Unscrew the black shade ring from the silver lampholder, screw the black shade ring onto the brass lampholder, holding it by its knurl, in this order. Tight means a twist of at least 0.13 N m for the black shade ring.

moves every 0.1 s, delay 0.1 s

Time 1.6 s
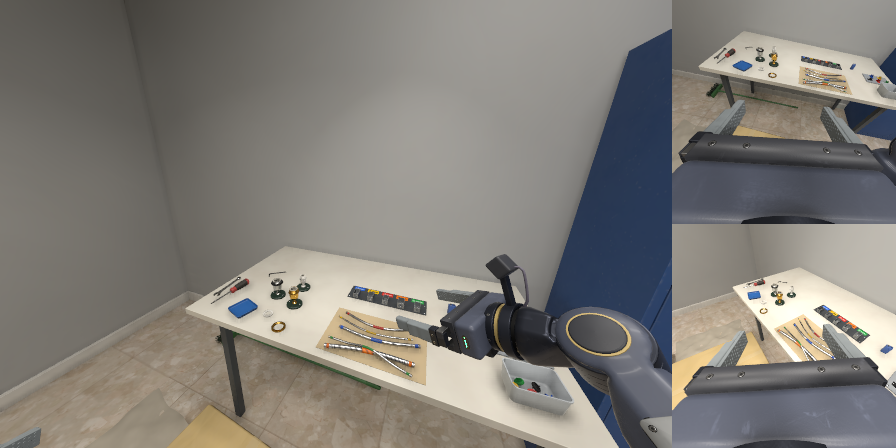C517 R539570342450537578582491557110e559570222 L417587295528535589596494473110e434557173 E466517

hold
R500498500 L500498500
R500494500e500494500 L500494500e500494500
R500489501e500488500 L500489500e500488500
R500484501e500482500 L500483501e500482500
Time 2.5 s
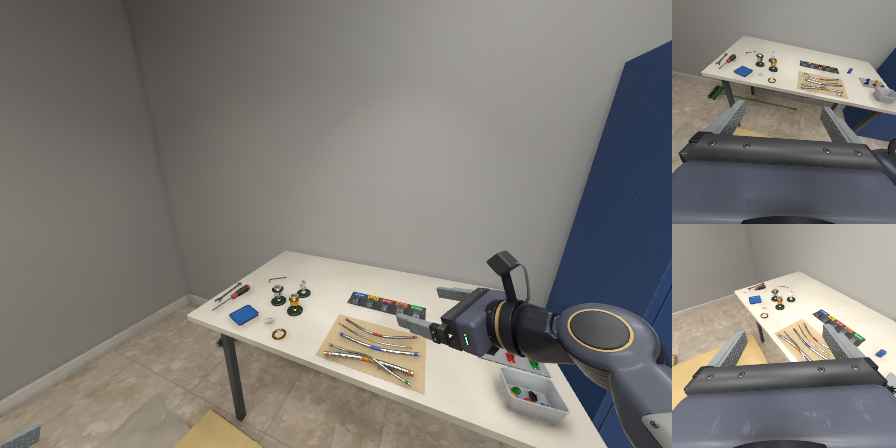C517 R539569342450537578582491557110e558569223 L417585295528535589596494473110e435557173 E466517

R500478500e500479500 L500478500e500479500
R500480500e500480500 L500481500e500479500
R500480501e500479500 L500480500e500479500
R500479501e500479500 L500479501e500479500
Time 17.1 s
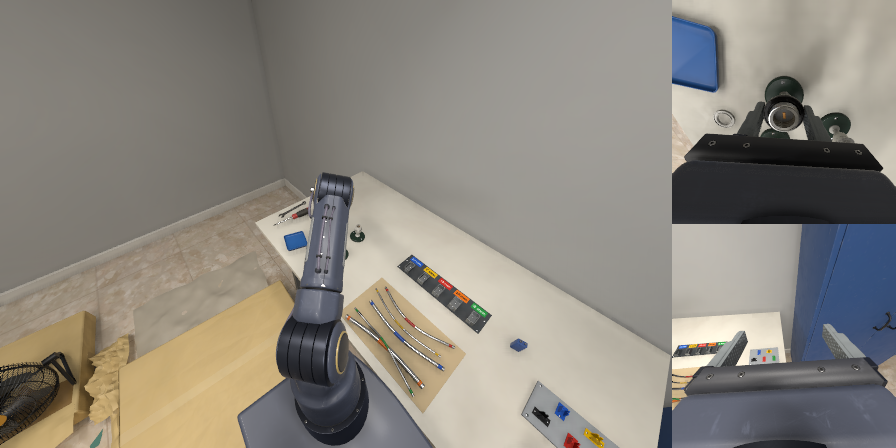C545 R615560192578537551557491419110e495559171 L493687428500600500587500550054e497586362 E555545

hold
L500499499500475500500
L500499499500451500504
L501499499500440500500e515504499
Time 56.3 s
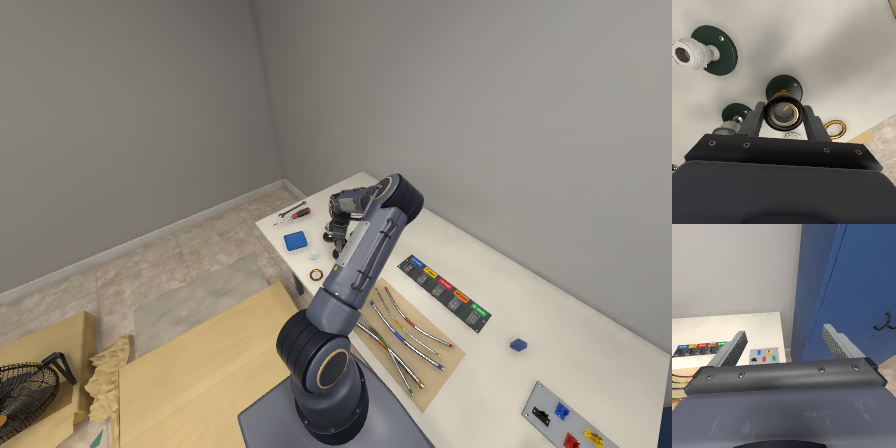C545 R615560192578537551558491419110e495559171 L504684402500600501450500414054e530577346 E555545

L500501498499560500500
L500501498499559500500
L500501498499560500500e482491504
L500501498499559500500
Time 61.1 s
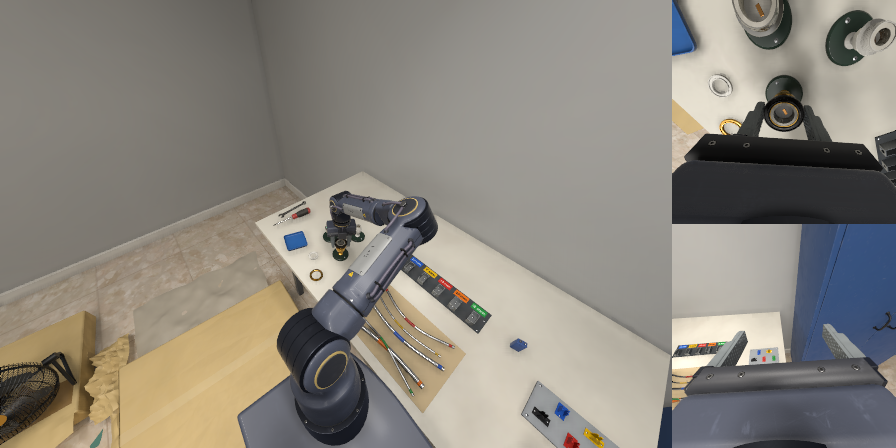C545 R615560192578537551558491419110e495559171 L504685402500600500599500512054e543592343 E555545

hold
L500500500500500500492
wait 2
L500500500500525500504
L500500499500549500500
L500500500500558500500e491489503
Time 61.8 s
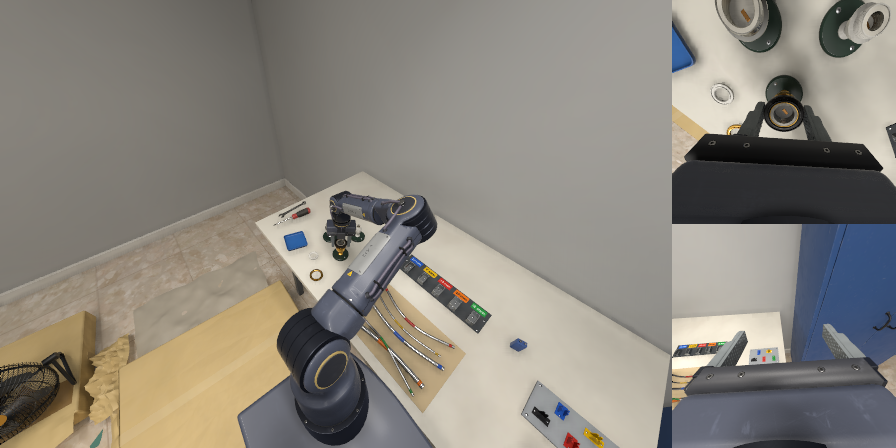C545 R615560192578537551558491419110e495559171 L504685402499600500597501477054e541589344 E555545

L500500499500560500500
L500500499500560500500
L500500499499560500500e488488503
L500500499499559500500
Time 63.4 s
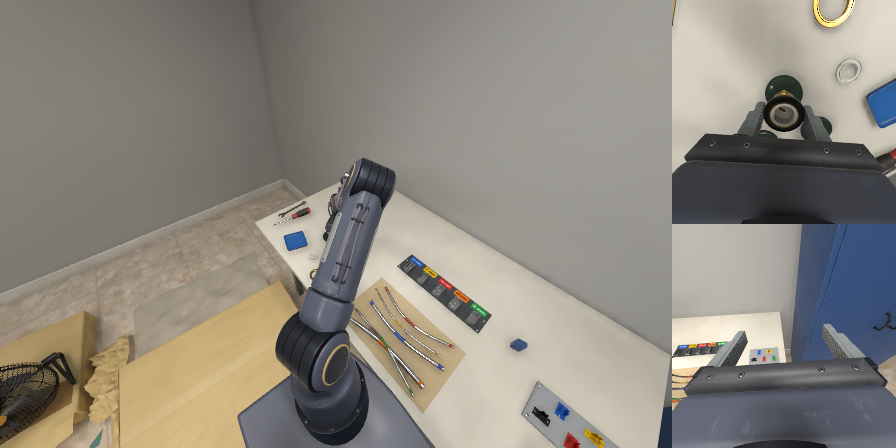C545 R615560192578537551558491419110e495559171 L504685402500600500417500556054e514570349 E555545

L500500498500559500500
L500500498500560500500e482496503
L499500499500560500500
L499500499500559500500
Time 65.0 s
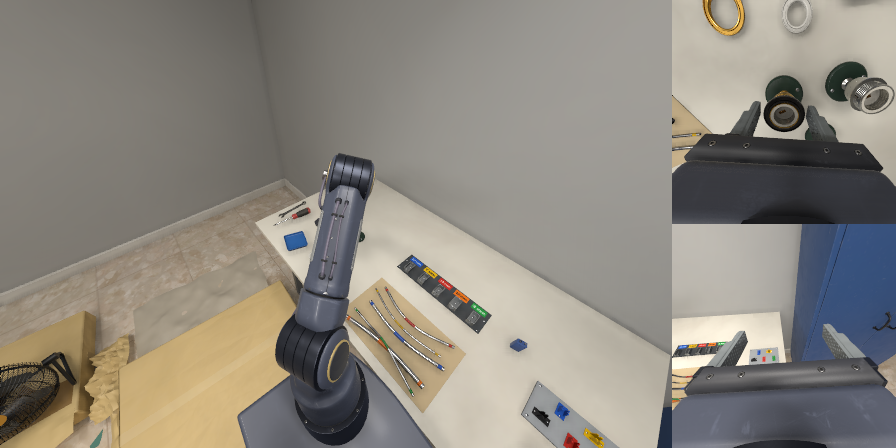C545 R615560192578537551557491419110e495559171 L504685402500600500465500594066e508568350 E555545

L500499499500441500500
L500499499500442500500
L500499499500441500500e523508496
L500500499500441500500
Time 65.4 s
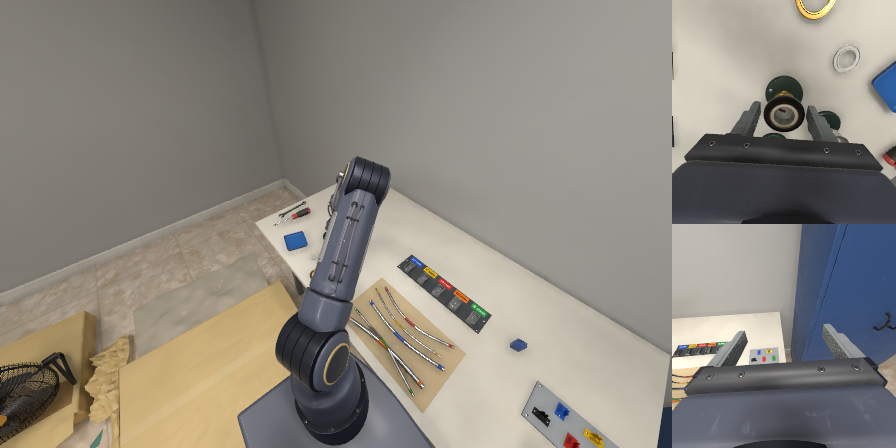C545 R615560192578537551557491419110e495559171 L504685402500600500403500524066e517571348 E555545

L500500500500440500500
L499499500500439500500
L500499499500441500500
L500500499500441500500e521513496
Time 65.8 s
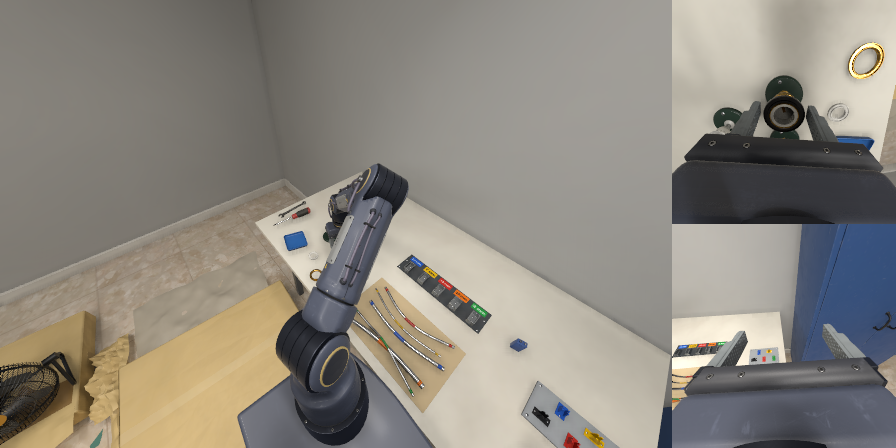C545 R615560192578537551557491419110e495559171 L504685402500600500414500450066e525574347 E555545

L500500499500440500500
L500499499500441500500
L499499499500441500500
L499500499500441500500e517515497
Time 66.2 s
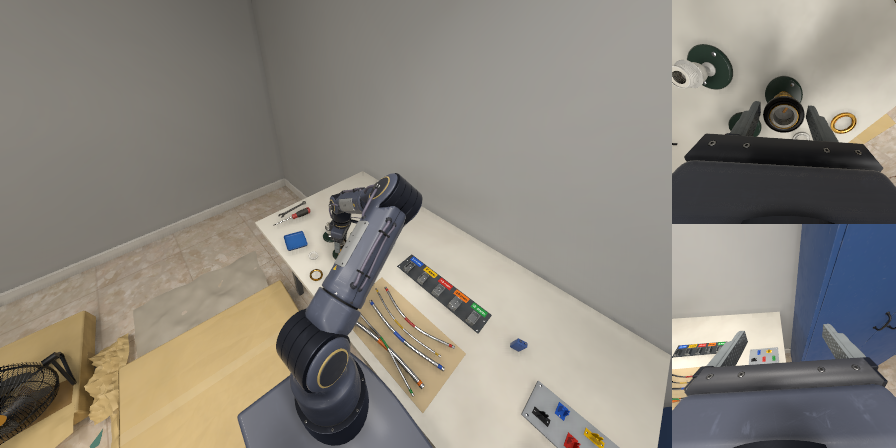C545 R615560192578537551557491419110e495559171 L504685402500600500495500400066e532580346 E555545

L500500500500440500500
L500499500500440500500
L500499499500441500500
L499500499500440501500e513515497
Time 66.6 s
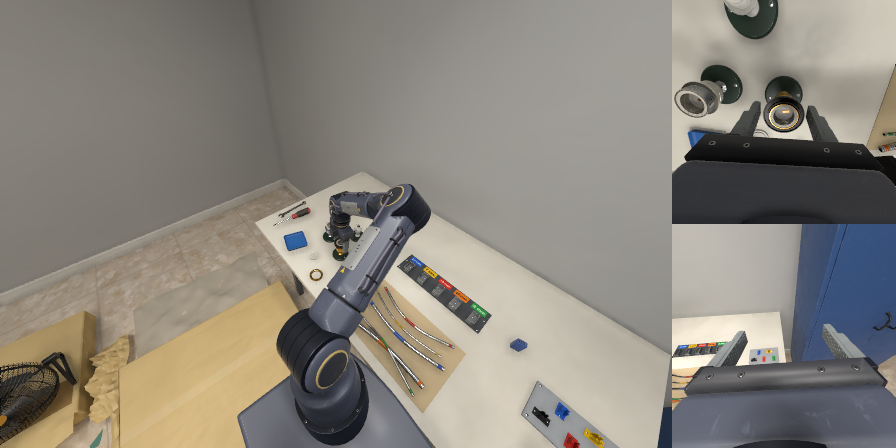C545 R615560192578537551557491419110e495559171 L504685402500600500565500424066e538586345 E555545

L499500499500440501500
L500499499501440500500
L500499499501443500483e509511497
L500499500500465500500
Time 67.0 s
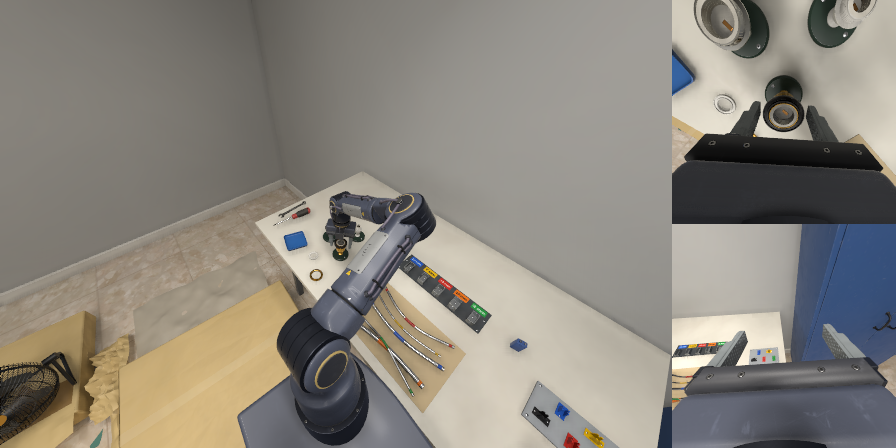C545 R615560192578537551557491419110e495559171 L504685402500600500600500500066e543591343 E555545

L500500500500486500500
hold
hold
hold
L500500499500525500493
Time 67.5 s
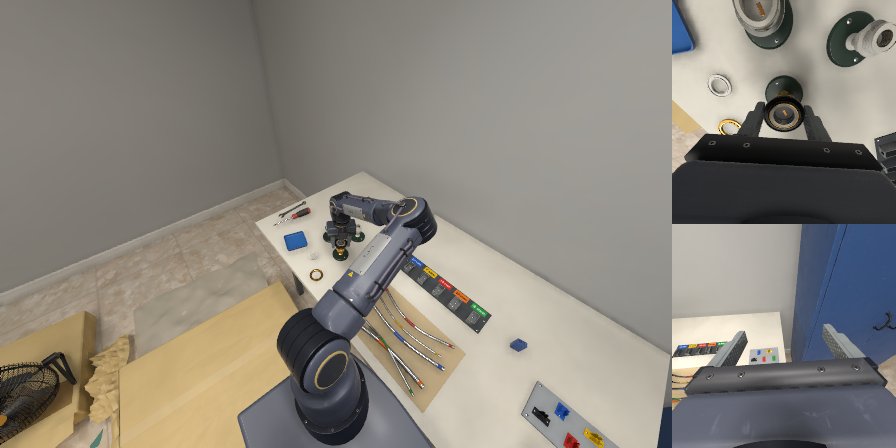C545 R615560192578537551557491419110e495559171 L504685402500600500599500512054e543592344 E555545

L500500499500549500500e494492502
L500500499500559500500
L500500499500559500500
L500500499500561500500e489487503
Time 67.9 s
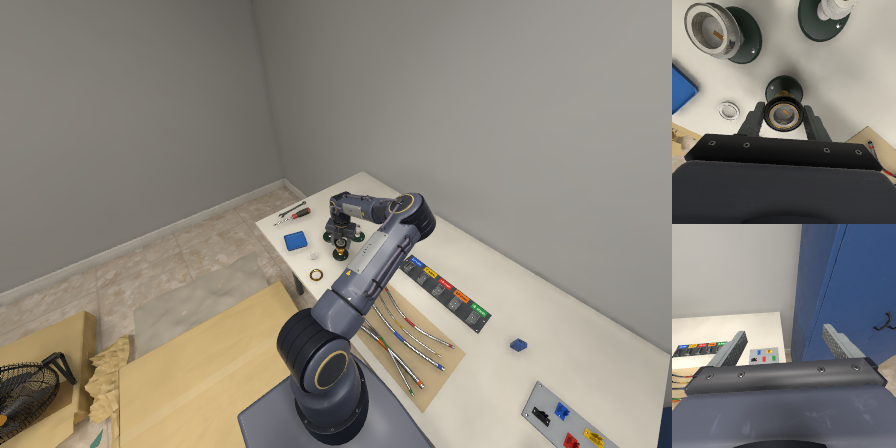C545 R615560192578537551558491419110e495559171 L504685402500600500585501448054e539587344 E555545

L500500499500559500500
L500500499499559500500
L500500499499559500500e487488503
L501500499500559500500
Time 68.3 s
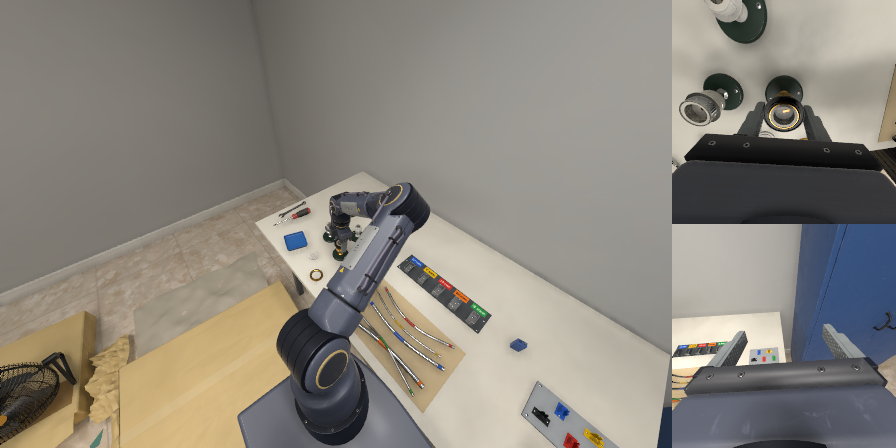C545 R615560192578537551558491419110e495559171 L504686402499600500514500401054e534582346 E555545

L501500499500560500500
L501500499499560499500e483488504
L501500499499559500500
L500500499499560500500
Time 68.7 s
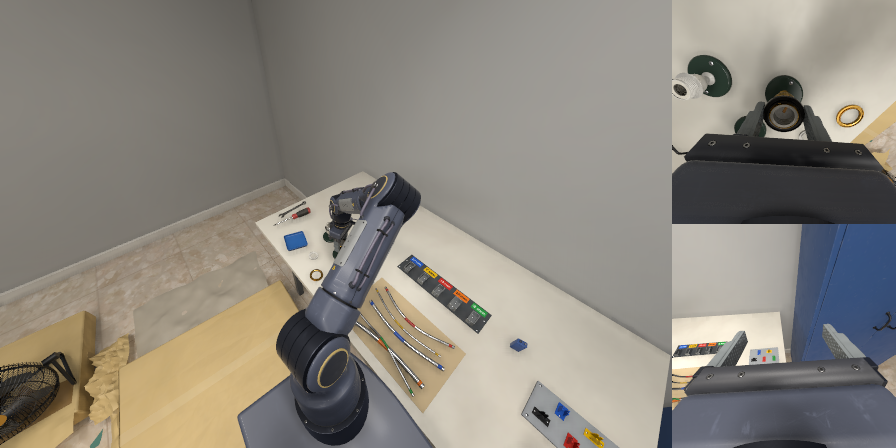C545 R615560192578537551558491419110e495559171 L504686402500600501426500433054e528576347 E555545

L500500499499560500500e482490504
L500500499499559500500
L500500499500559500500
L500500499500559500500
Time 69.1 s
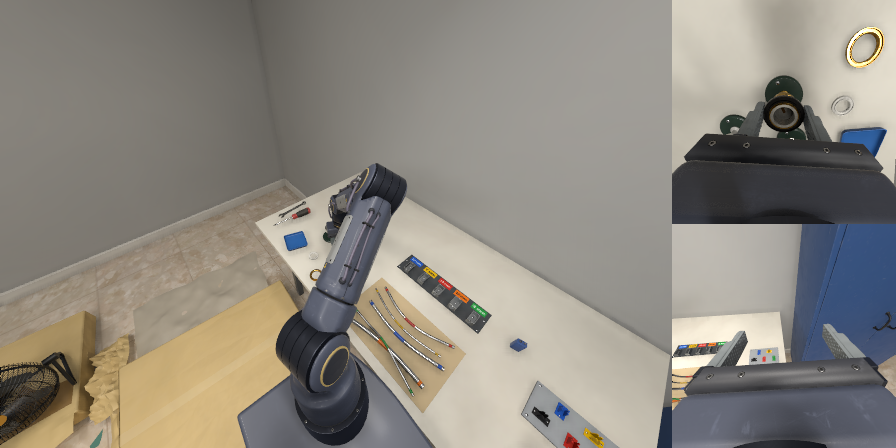C545 R615560192578537551558491419110e495559171 L504686402500600500400500504054e519572348 E555545

L500500499500558500500e483494503
L500500499500560500500
L500499499500560500500
L500499499500559500500
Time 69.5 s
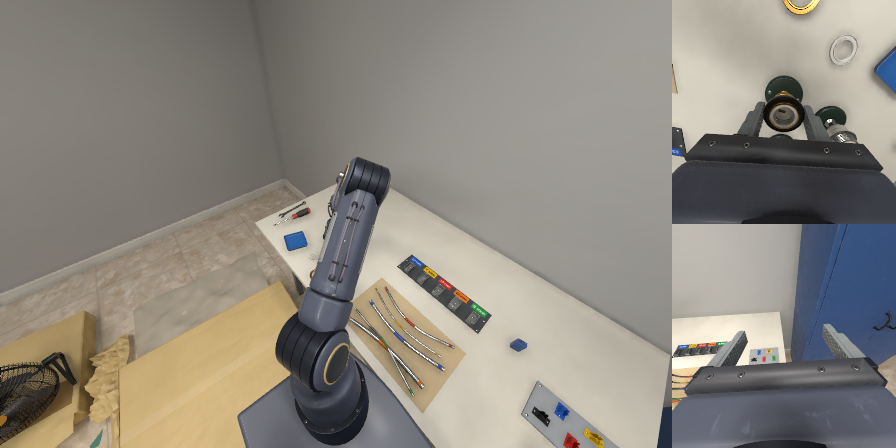C545 R615560192578537551558491419110e495559171 L504686402500600500448500586054e511569350 E555545

L500499499500559500500
L500499499500560500500
L500499499500555500512e485498502
L500499499500534500500
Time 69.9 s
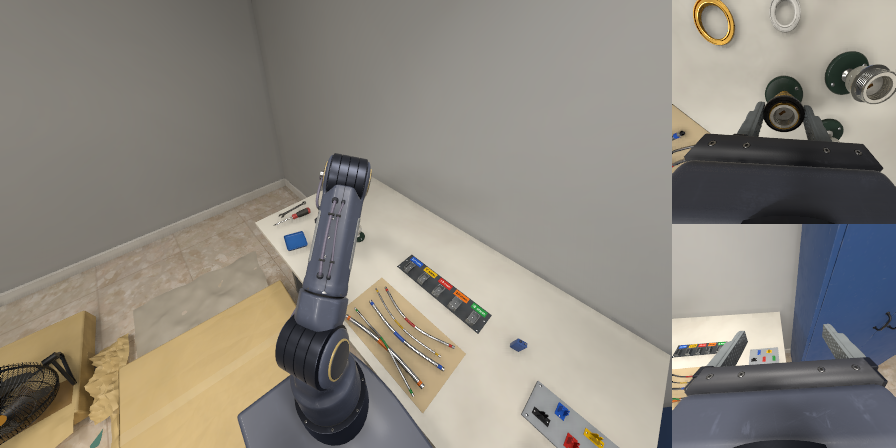C545 R615560192578537551558491419110e495559171 L504686402500600500529500596054e503568351 E555545

L500499499500514500500
hold
hold
hold
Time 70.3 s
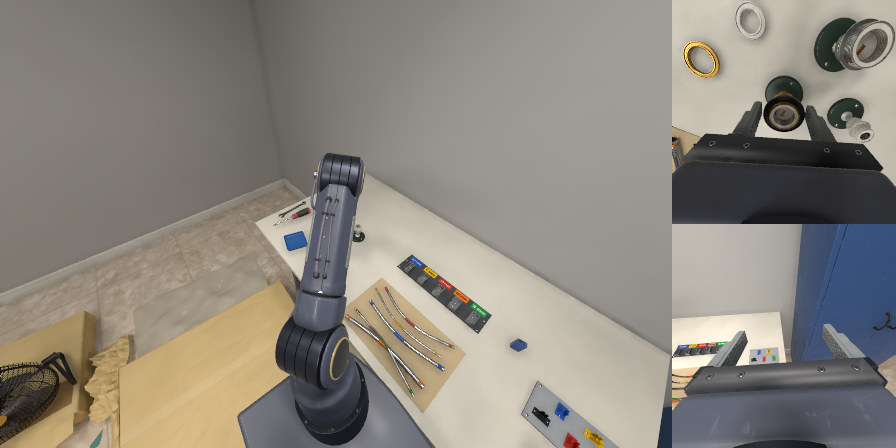C545 R615560192578537551558491419110e495559171 L504686402500600500541500591066e502568351 E555545

L500499500500496500500
L500499500500476500500
L500500499500453500500
L500500499500442500500
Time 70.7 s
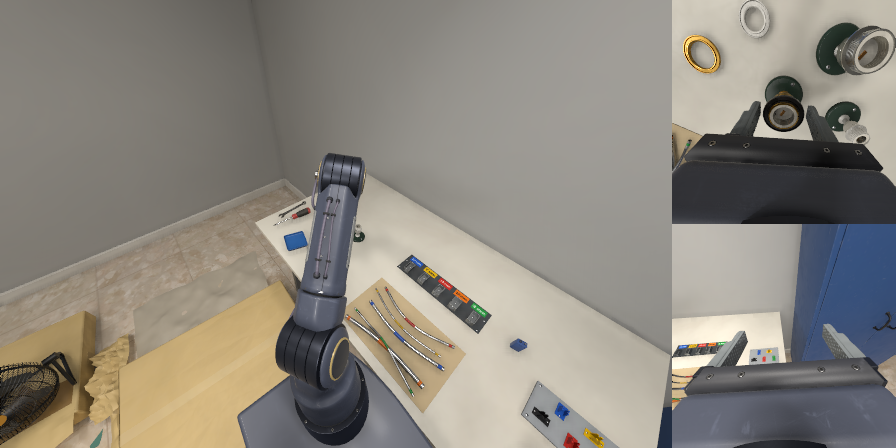C545 R615560192578537551557491419110e495559171 L504686402500600500519500598066e505568351 E555545

L500500499500440500500
L500499499500440500500e523505496
L500499499500440500500
L500499499500441501500
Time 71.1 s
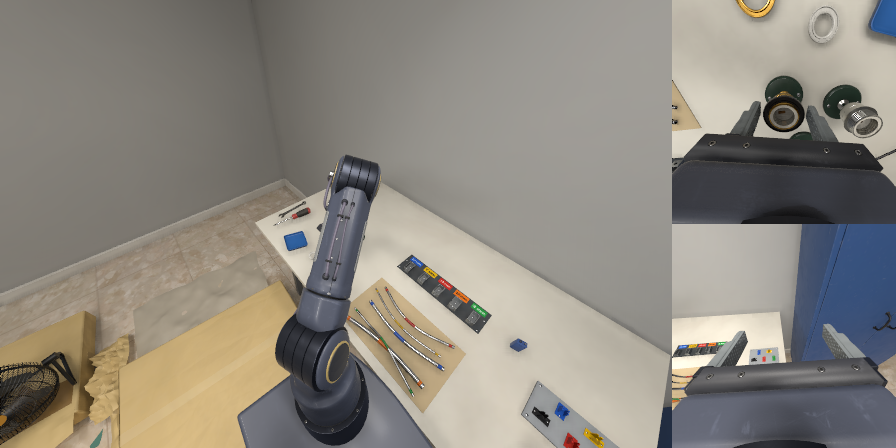C545 R615560192578537551557491419110e495559171 L504686402500600500437500577066e513570349 E555545

L500499499500440500500
L500499500500440500500
L499500499500441500500e522510497
L500500499500441500500
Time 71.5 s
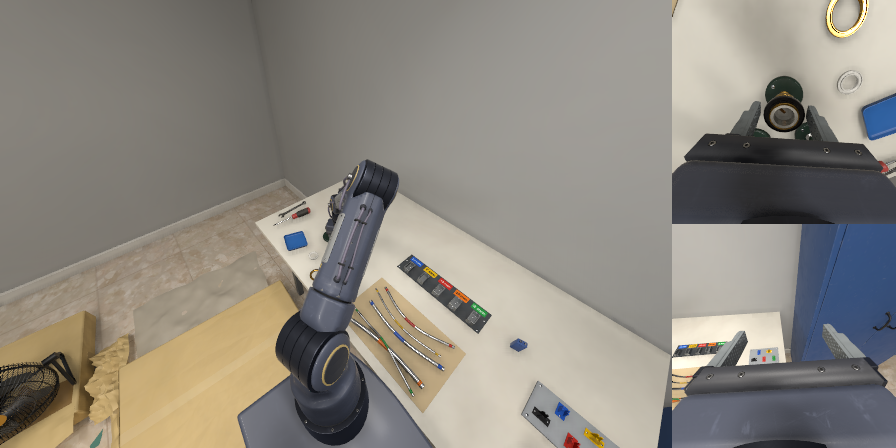C545 R615560192578537551557491419110e495559171 L504686402500600500400500500066e522573348 E555545

L500499499500441500500
L500499500500439500500
L500500499500439500500
L500500499500441501500e519514496
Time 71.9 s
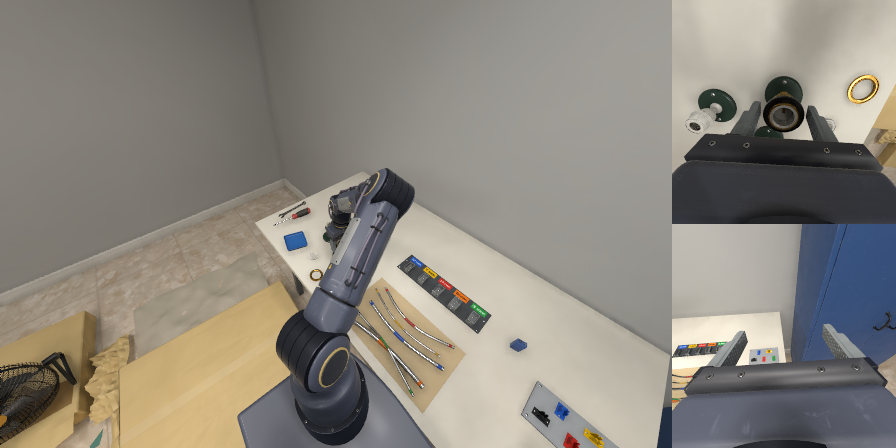C545 R615560192578537551557491419110e495559171 L504686402500600500436500423066e529578347 E555545

L499499499500442501500
L500499500501441500500e517515496
L499499499501441500500
L500500499500441500500
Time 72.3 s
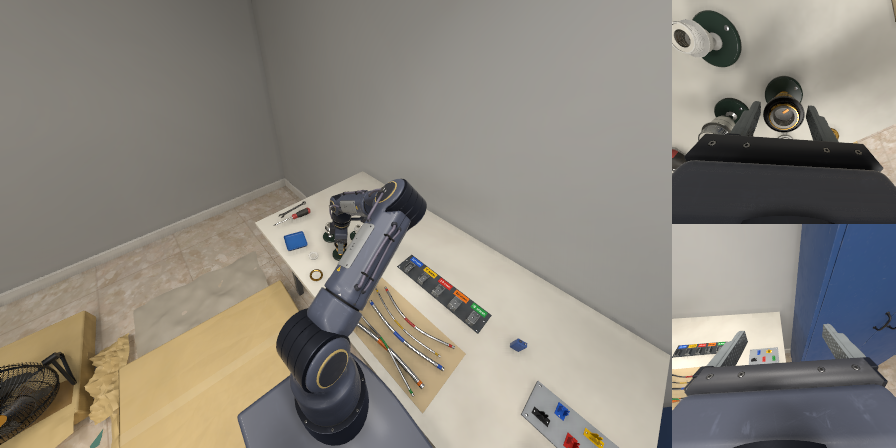C545 R615560192578537551557491419110e495559171 L504686402500600500518500402066e536584345 E555545

L500500499500440500500
L500500500500440500500e512514497
L499499499501440500500
L500499499501441500500e510513497
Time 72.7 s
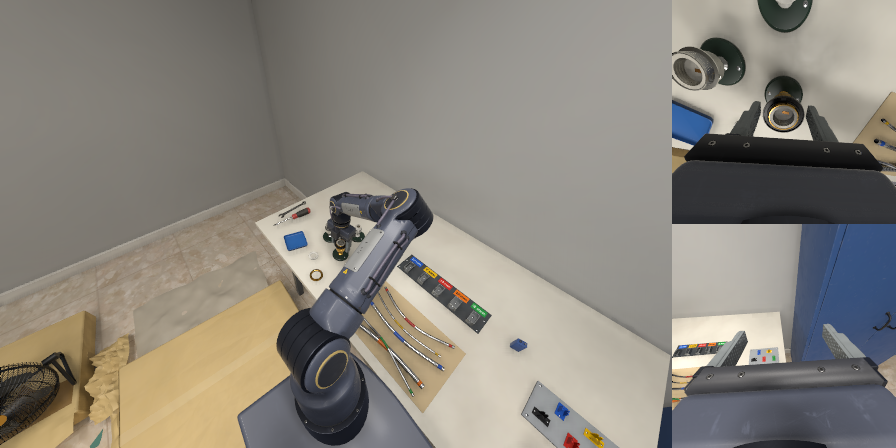C545 R615560192578537551557491419110e495559171 L504686402500600500591500460066e541590344 E555545

L500499499500444500483
L500500500500466500500
L499499500500486500500
hold
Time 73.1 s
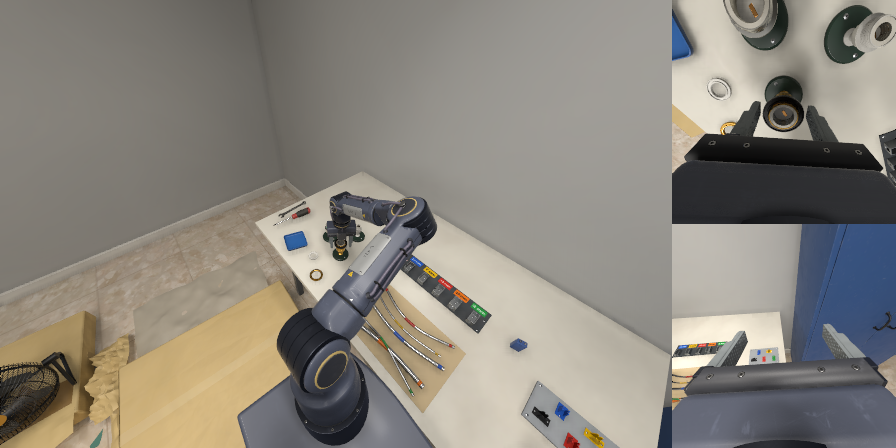C545 R615560192578537551558491419110e495559171 L504686402500600500599500512062e543592344 E555545

hold
hold
L500499499500500500492
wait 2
L500499499500524500504e499497500
L500500499500549500500
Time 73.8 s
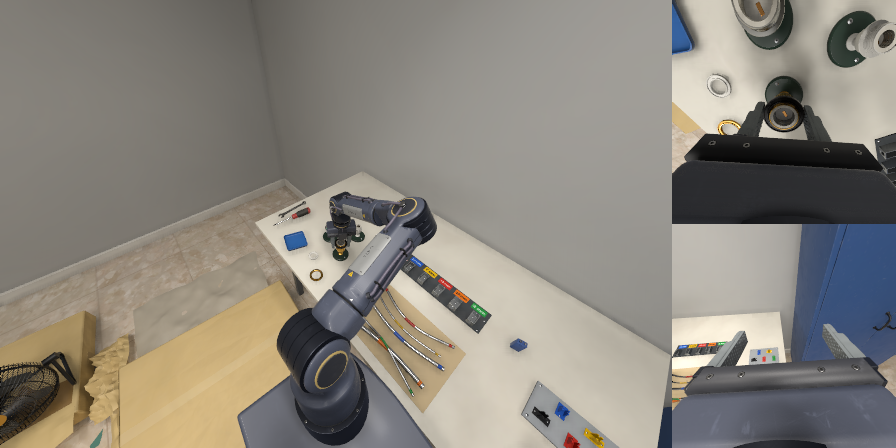C545 R615560192578537551557491419110e495559171 L504686402500600500600500499054e543592344 E555545

L500500499500558500500
L500499499500560500500e491488502
L500499499500560500500
L500499499500561500500
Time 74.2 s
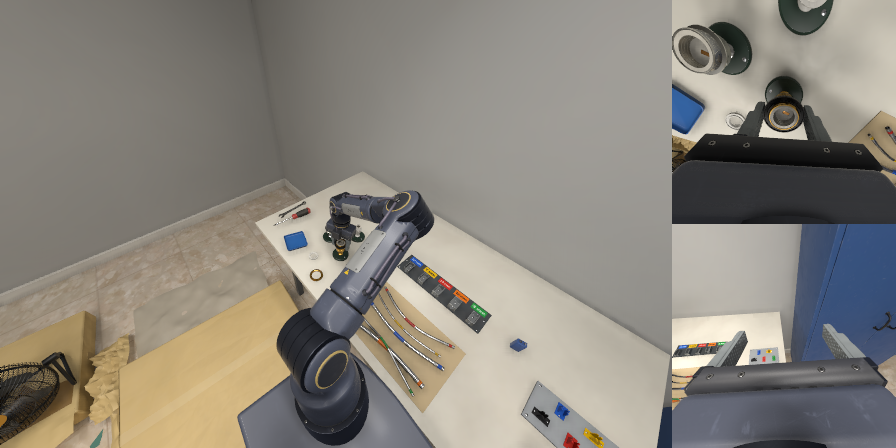C545 R615560192578537551558491419110e495559171 L504686402500600500565500424054e539587345 E555545

L500499499500560500500e488487503
L500499499500560500500
L500499499500560500500
L500499499500560500500e485488503
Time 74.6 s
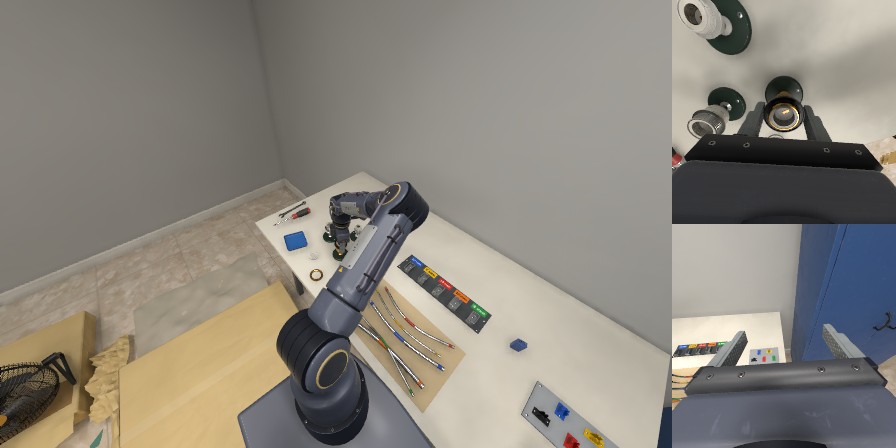C545 R615560192578537551558491419110e495559171 L504686402499600500483500401054e533581346 E555545

L500499499499560500500
L500499499499559500500
L500499499500559500500
L500499499500559500500e483490504
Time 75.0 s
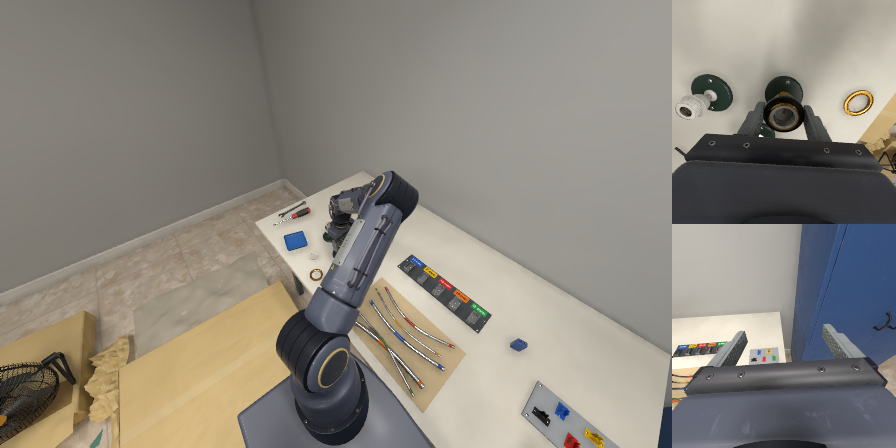C545 R615560192578537551558491419110e495559171 L504686402500600500419500441054e526575347 E555545

L500499499499560500500
L500499499499561500500
L500499499500560500500
L500499499500560500500e482493503
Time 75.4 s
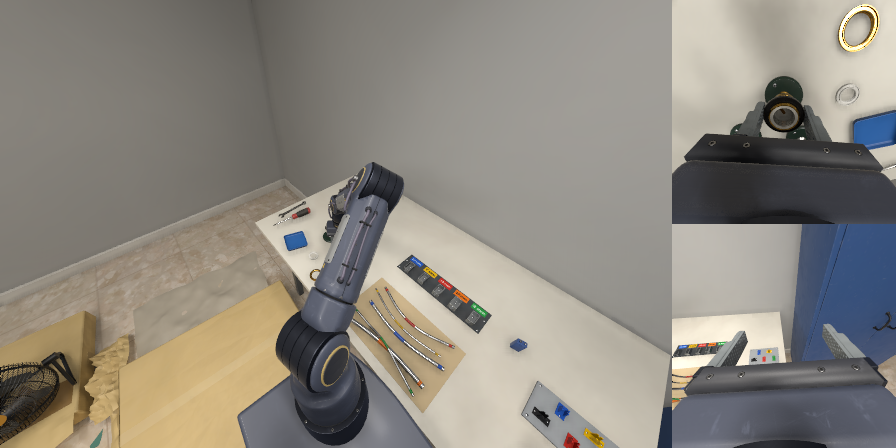C545 R615560192578537551558491419110e495559171 L504686402500600500403500525054e517572349 E555545

L500499499500559500500
L500499499500559500500
L500499499500560500500
L500499499500558500500
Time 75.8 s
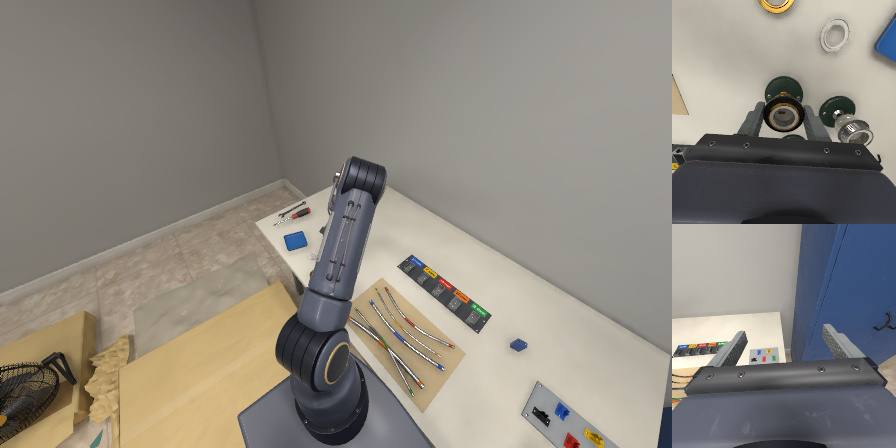C545 R615560192578537551558491419110e495559171 L504686402500600500457500590054e509569350 E555545

L500499499500559500500e483497503
L500499499500556500512
L500499499500535500500
hold
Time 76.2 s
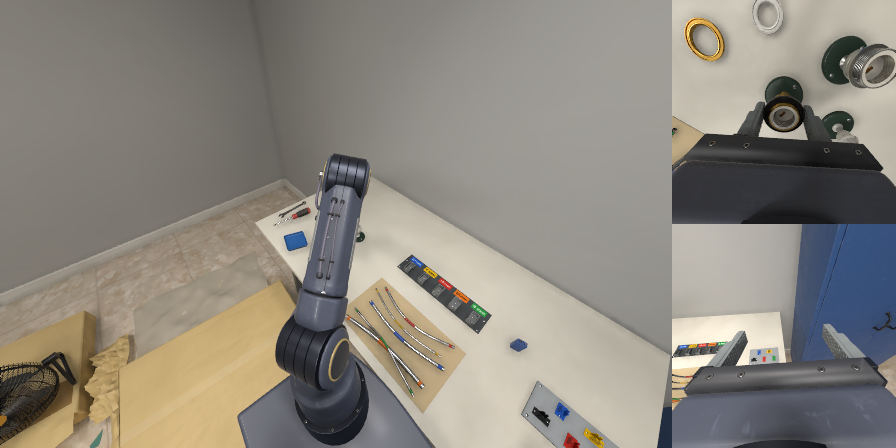C545 R615560192578537551558491419110e495559171 L504687402500600500536500593054e502568351 E555545

hold
L500499499500500500500
hold
L500499500500496500500
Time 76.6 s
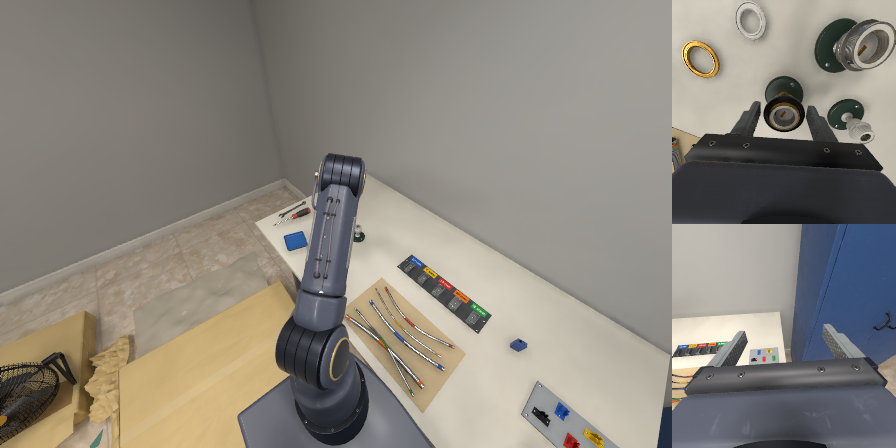C545 R615560192578537551557491419110e495559171 L504687402500600500541500591066e502568351 E555545

L500499500500475500500
L500500499500453500500
L500500499500443500500
L500499499500440500500e522504496
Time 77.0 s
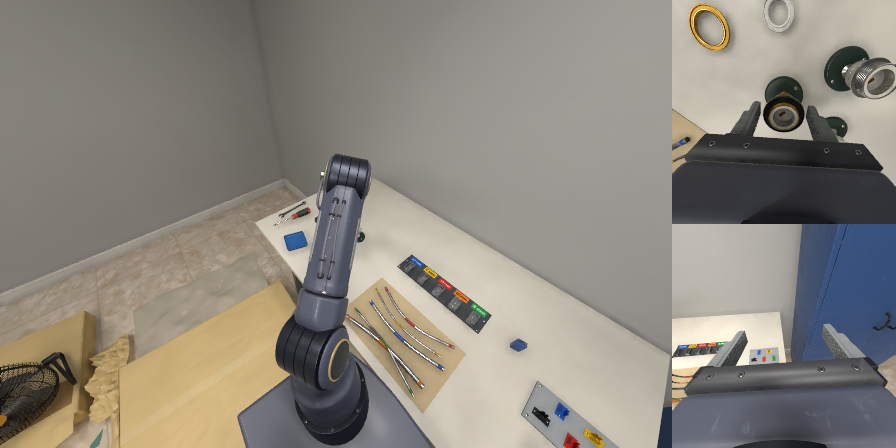C545 R615560192578537551557491419110e495559171 L504687402500600500485500599066e507569351 E555545

L500499499500441500500
L500499499500440500500
L500499499500440500500
L500499499500442500500e522508496
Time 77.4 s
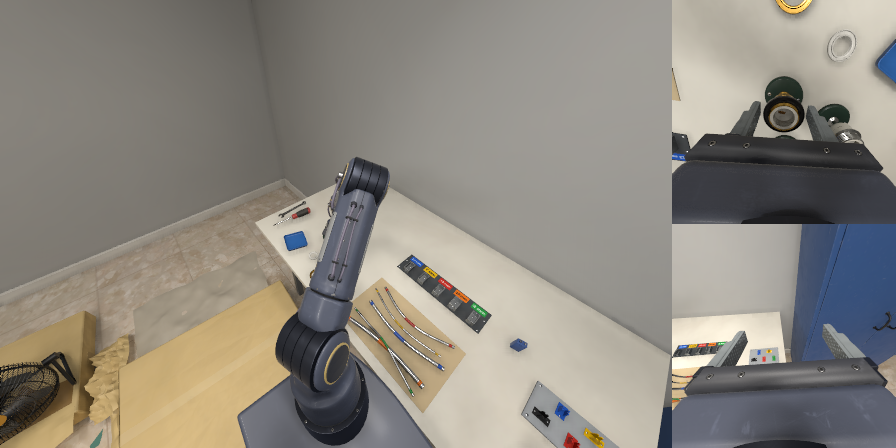C545 R615560192578537551557491419110e495559171 L504686402500600500409500542066e516571349 E555545

L500500499500441500500
L500500499500440500500
L500499499500440501500
L500499499500441501500
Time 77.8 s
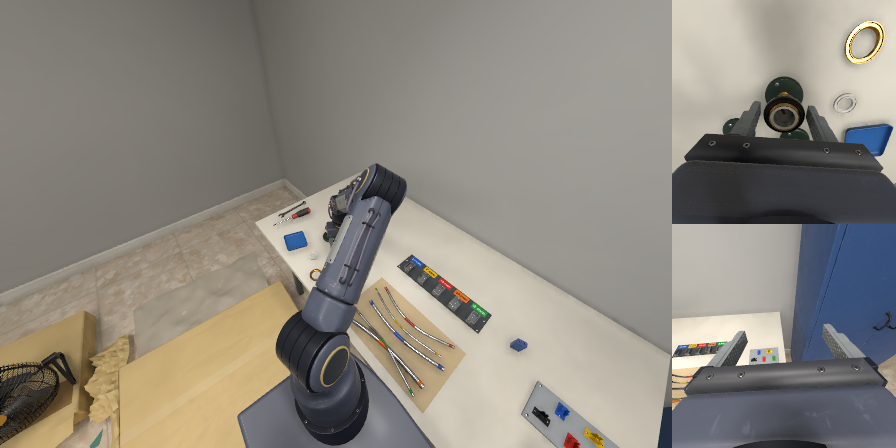C545 R615560192578537551557491419110e495559171 L504686402499600500410499457066e524575348 E555545

L500499500501441500500e520512496
L499500500501441500500
L500500499500440500500
L500500499500440500500
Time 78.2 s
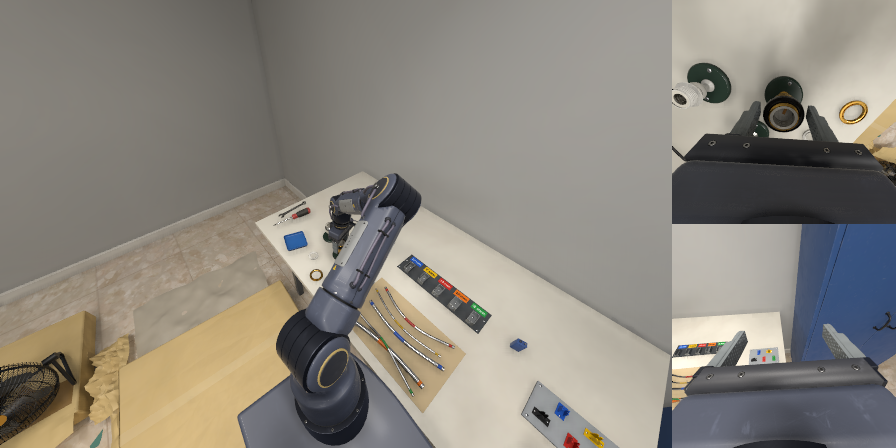C545 R615560192578537551557491419110e495559171 L504686402499600500465500406066e532580346 E555545

L500499499500441500500e515514497
L499499499500442500500
L500499499501441500500
L500500500501440500500e513515497
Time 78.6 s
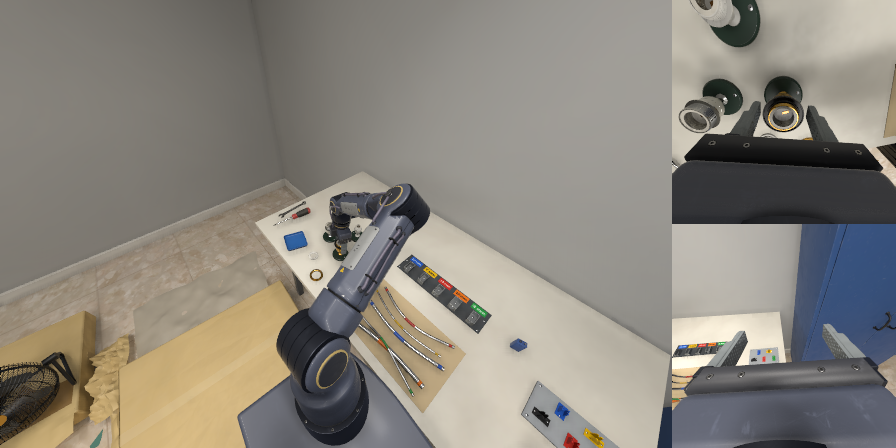C545 R615560192578537551557491419110e495559171 L504686402500600500548500412066e538586345 E555545

L500500499500440500500
L499500499500441500500
L499499500500439500500e509513498
L500499499500444500483
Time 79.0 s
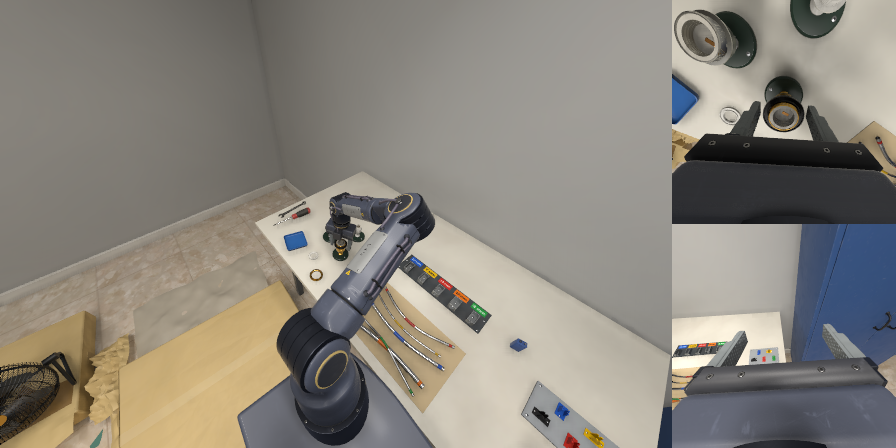C545 R615560192578537551557491419110e495559171 L504687402500600500598500483066e542592344 E555545

L500499499500466500500
L500499499500486500500
hold
hold
